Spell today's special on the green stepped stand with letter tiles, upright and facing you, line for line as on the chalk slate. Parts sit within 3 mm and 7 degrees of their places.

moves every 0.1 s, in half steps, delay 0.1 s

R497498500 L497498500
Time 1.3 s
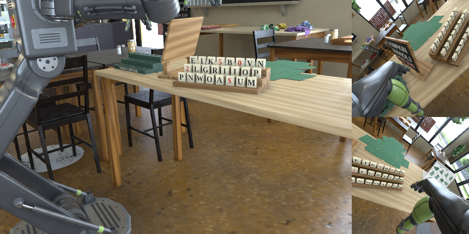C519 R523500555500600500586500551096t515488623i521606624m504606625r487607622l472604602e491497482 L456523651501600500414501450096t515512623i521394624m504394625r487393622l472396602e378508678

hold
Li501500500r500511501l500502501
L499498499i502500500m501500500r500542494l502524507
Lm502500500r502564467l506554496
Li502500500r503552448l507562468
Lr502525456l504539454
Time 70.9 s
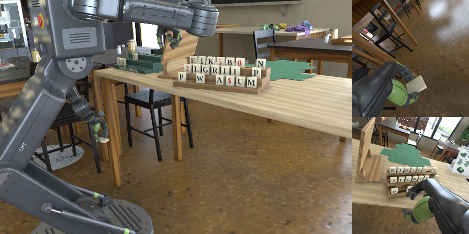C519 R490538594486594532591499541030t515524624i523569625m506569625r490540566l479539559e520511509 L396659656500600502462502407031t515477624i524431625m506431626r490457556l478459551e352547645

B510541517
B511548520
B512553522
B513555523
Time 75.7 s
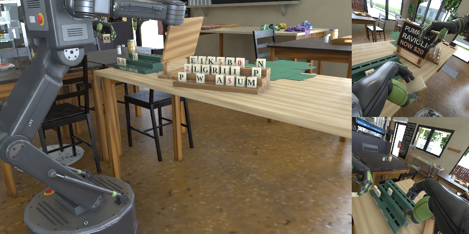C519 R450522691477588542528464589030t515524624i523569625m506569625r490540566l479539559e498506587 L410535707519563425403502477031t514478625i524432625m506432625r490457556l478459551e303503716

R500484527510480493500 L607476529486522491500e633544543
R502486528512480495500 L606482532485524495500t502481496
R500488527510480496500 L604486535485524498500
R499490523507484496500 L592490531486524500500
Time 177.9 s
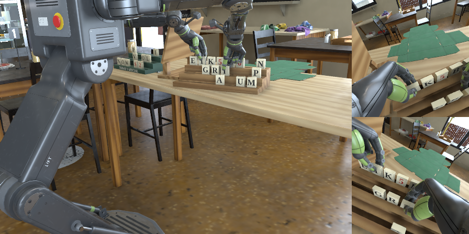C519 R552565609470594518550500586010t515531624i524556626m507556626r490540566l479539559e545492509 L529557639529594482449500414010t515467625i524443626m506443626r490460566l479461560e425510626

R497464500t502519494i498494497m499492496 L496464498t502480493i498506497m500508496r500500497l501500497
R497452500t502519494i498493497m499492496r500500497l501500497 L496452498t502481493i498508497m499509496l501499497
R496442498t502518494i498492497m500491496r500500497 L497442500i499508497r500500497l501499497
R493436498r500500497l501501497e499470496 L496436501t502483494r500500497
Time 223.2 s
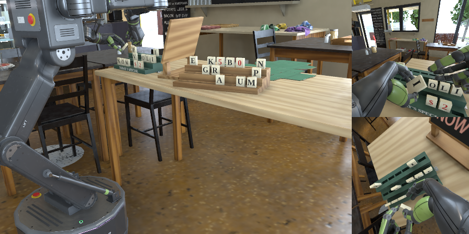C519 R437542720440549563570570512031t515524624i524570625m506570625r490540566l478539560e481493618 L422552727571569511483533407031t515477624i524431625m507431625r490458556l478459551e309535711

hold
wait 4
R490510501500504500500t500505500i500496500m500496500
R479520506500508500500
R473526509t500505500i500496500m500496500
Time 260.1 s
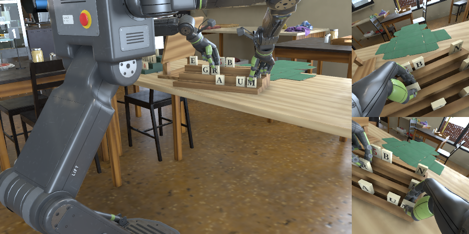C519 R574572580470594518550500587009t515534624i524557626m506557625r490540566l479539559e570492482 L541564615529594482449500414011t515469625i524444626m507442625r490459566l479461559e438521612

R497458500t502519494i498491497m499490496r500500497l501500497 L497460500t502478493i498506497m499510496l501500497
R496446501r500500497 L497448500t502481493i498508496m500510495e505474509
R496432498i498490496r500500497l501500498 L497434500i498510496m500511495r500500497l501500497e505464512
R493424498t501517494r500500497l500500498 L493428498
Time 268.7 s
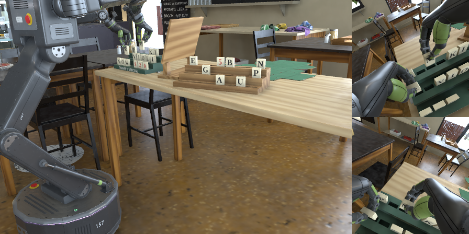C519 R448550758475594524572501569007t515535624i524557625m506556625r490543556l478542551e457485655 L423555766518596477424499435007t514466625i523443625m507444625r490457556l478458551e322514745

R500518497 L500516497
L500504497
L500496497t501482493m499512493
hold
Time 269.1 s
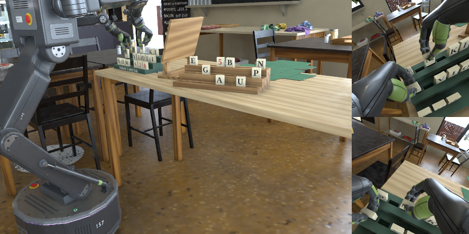C519 R448553758476594524572501569007t515535624i524557625m506556625r490543556l478542551e456488655 L423559766518596477424499435007t514466625i523443625m507444625r490457556l478458551e322516745

hold
Rt501516495i499494498m499488493
R502496496
L502496496
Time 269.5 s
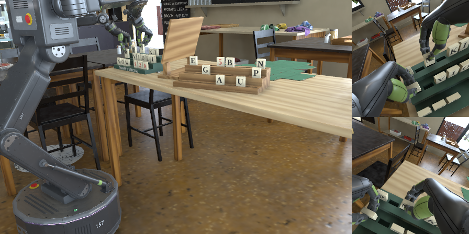C519 R448553758476594524572501569007t515534624i524557625m507556625r490543556l478542551e456488655 L423559766518596477424499435007t515466624i523444625m508444624r490457556l478458551e322516745

hold
hold
hold
R502500496500498503500 L500498497499500499500
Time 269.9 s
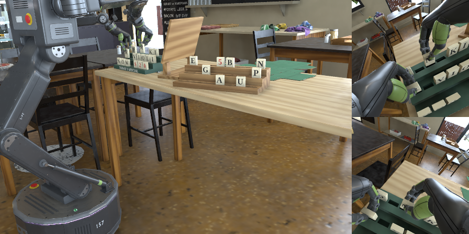C519 R448553758476594524572501569007t515534625i524557625m507555624r490543556l478542551e456488655 L424559766518596477424499435007t515466624i523444625m508444624r490457556l478458551e322516745

R502504496497494506500 L497502497494498500500
R503508497497492506500 L497506500494498500500
R501508499 L500508500
R503506500 L501508499
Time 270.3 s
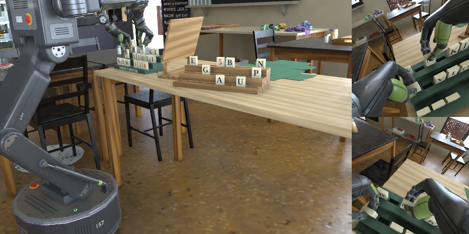C519 R448555758472594521569504572007t515534625i524557625m507555624r490543556l478542551e457489655 L423560766519595475424497435007t515466624i523444625m508444624r490457556l478458551e322516745

R501506499 L501508499
R500508497t499518494 L500508497
R499510496 L499508496
R499508496 L499506496
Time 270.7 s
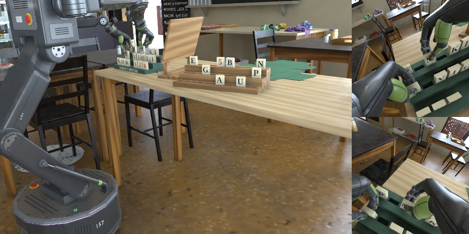C519 R448557758472593521569504572007t515534624i524557625m507555624r490543556l478542551e457491655 L423562766519595474424497435007t515466624i523444625m508444624r490457556l478458551e322517744

R499502496 L500502497
hold
hold
hold
R500500497t500510497i499497499m499494497 L500498497t501490497i500503499m498507497
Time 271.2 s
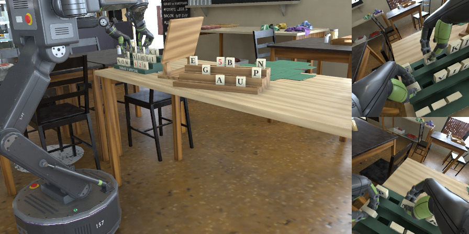C519 R448558758472593521569504572007t515534624i524557625m507555624r490543556l478542551e457491655 L423563766519595475424497435007t515466624i523444625m508444624r490457556l478458551e322518744

Rt500501500i500499500m500499500 L500500497t500499500i500501500m500501500
R500494497t500498500i500502500m500502500 L500494497t500502500i500498500m500498500
R500484497t500496500i500504500m500504500 L500486497t500504500i500496500m501496500
R499472496t500492500i501510500m500510500r500499502l500499501 L500470497t500508500i500490500m501489500r500501502l500501501
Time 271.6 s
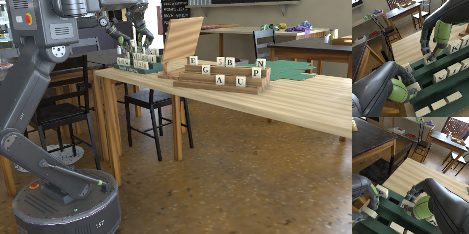C519 R448557758472593521569504572011t515532625i524558625m507557625r490543556l478542551e457491655 L424563766519595474424497435011t515468625i523443625m508443625r490457556l478458551e322518744

R499462490t500491499i500511500m500512500l500498503 L500460494t500509499i500489500m500487500r500501504l500501504
R494460462500496500500t500494500m500509501r500498506l501498506 L498452480500494500500t500505499m499491500l500501503
R491466429501494499500t500498500r500499504l501499503 L494452464500490500500r500501506l501501505
R489476406501492499500l500500502 L493456446501488499500
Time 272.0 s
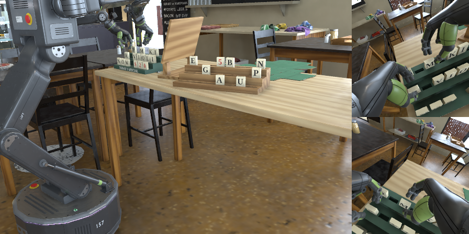C519 R447550753472594521568504573030t515524624i524569625m507569625r490541560l478540555e459487652 L423555764520595475426497433030t515476624i523432625m508431625r490458560l478460554e321515745

R487486398501490499500r500500502l500500502 L494468432500488497500t500500501m499500501r500501505l500500503
R485492396500490500500e541476424 L491478426500488497500r500501503l500500502e491494503
R485494396500490500500r500500502 L491486426499488499500r500500502l500500502
R485494396499490499500r500500502l500500502 L491488426500486500500r500500501
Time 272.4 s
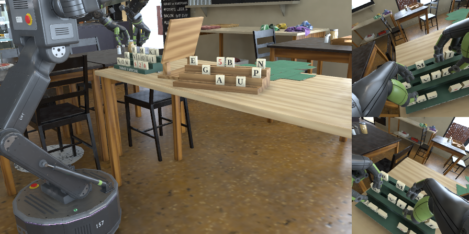C519 R445547732471594521563502578031t515524625i524569625m507569625r490541563l478540557e470480635 L422548749523595477433499426030t515476625i523431625m507430626r490460565l478460558e318513746

R485496396499490499500r500500502 L491490423500486500500
R485498396500490500500r500500502 L491492423500488497500
R485498396501490499500l501499501 L491494423500488497500l501501501
R485500396501490499500r500499501 L491494423500488500500
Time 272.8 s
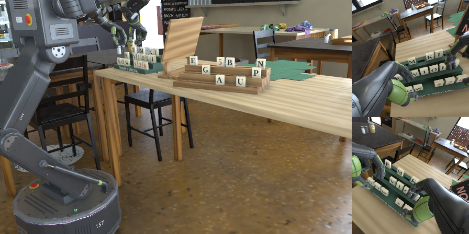C519 R442546709471594519557501582031t515524625i524569625m507569625r490541565l478540559e477479617 L420547733527594480441500420030t515476625i523431625m506431626r490460566l478460559e319515745

R485500399499492499500e509502413 L491496426500488500500
R486500412499492499500e503500421 L491496435499490499500
R487498430500492500500 L492498447499492499500
R491498461 L495500469500494500500
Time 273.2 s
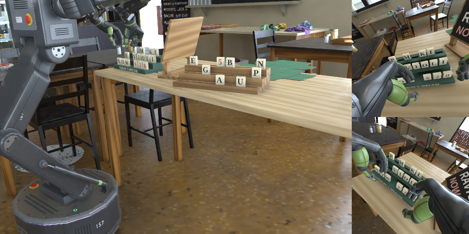C519 R439546688471594518552499585031t515524625i524569625m507569625r490540566l479539560e479480597 L418546718530594482448500415030t515476625i523431625m506431626r490460566l479461560e326517744

R496498487
hold
L497498503
hold
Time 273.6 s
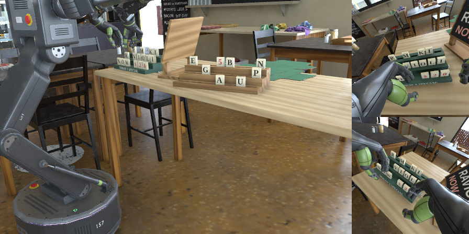C519 R439546685471594518551500586031t515524625i524569625m507569625r490540566l479539560e479481591 L418547716530594483450500414030t515476625i523431625m506431626r490460566l479461560e329518743

hold
R497498500 L496498498
hold
hold
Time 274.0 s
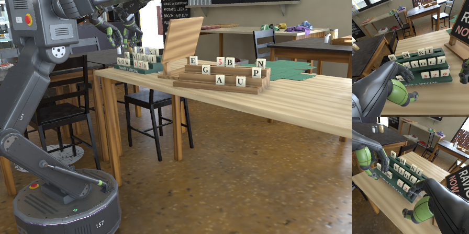C519 R439546685471594518551500586031t515524625i524569625m507569625r490540566l479539560e479481592 L418546716530594483449500414030t515476625i523431625m506431626r490460566l479461560e328518743

hold
B500499500
B499495500
B497489500
R499498496 B496483500
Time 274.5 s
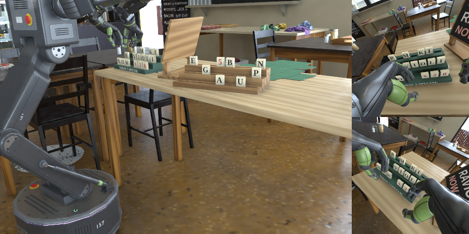C519 R439546685471594517551500586031t515524625i524569625m507569625r490540566l479539560e479481591 L419547715530594482449500414030t515476625i523431625m506431626r490460566l479461560e329518743

B495477500
B494471500
B493466500
B491462499
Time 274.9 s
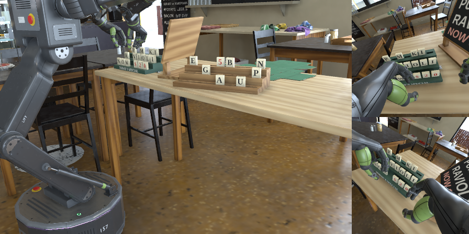C519 R445546677471594518551500586031t515524625i524569625m507569625r490540566l479539560e485481583 L424546708530594482449500414030t515476625i523431625m506431626r490460566l479461560e335518735

B490458499
B490454500
B489450500
R501500499 B488446500
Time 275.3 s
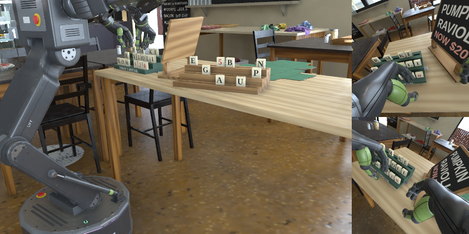C519 R458546660471594518551500586031t515524625i524569625m507569625r490540566l479539560e497481568 L438546691530594483449500414030t515476625i523431625m506431626r490460566l479461560e347518720

B487442499
B487440499
B486438499
B486437500
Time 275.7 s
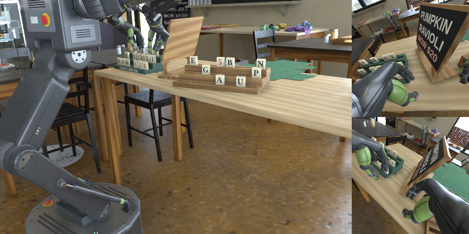C519 R475547639471594518551500586031t515524625i524569625m507569625r490540566l479539560e513481548 L454546670530594483449500414030t515476625i523431625m506431626r490460566l479461560e363518700

B485435500
B485435500
B486435499
B486435499
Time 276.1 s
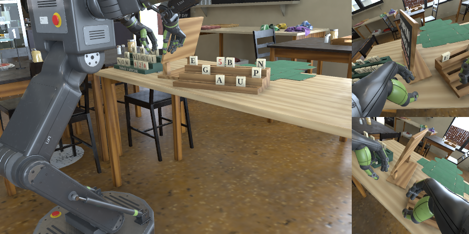C519 R493547616471594518551500586031t515524625i524569625m507569625r490540566l479539560e530481525 L472546646530594483449500414030t515476625i523431625m506431626r490460566l479461560e380518677

B486436500
B486437500
B486439500
B487442499
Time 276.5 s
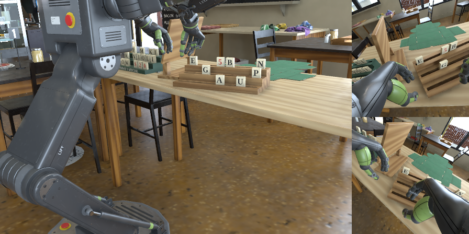C519 R511547593471594518552500586031t515524625i524569625m507569625r490540566l479539560e548481502 L490546624530594483449500414030t515476625i523431625m506431626r490460566l479461560e399518654

B488445499
B489449500
B489453500
B490457500
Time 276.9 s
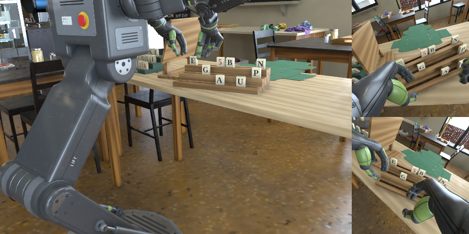C519 R526547574471594518552500586031t515524625i524569625m507569625r490540566l479539560e563481482 L505546604529594483449500414030t515476625i523431625m506431626r490460566l479461560e414518634

B491460500
B492465500
B493471499
B495477499
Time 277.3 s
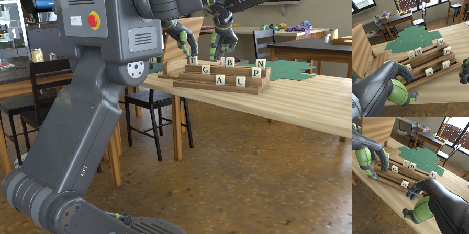C519 R536547560471594518552500586031t515524625i524569625m507569625r490540566l479539560e574481468 L516546590529594483449500414030t515476625i523431625m506431626r490460566l479461560e425518620

B496482500
B497487500
B499493500
hold
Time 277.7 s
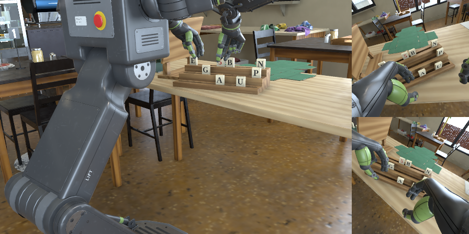C519 R540547554471594518552500586031t515524625i524569625m507569625r490540566l479539560e580481461 L520546585529594482449500414030t515476625i523431625m506431626r490460566l479461560e430518613

hold
hold
hold
hold
